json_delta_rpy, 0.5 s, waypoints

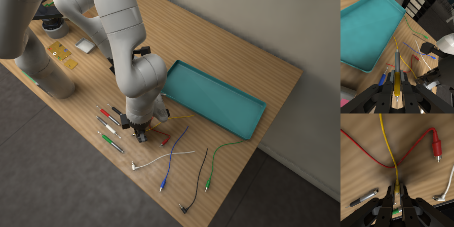R 356 -554 28, -20 -4 -98, 19 -98 0, 10. L 399 -424 97, 48 -52 -71, -27 -85 44, 11. Camera 456 -775 654, 3 40 -92, 99 -12 -2

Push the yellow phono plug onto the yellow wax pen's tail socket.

{"right": {"position": {"x": 53.2, "y": 24.0, "z": 50.0}, "rotation": {"roll": 0.1, "pitch": -0.1, "yaw": -9.2}, "grip": 0.00}, "left": {"position": {"x": -0.8, "y": -0.2, "z": 0.1}, "rotation": {"roll": 0.0, "pitch": -0.1, "yaw": -0.6}, "grip": 0.00}}
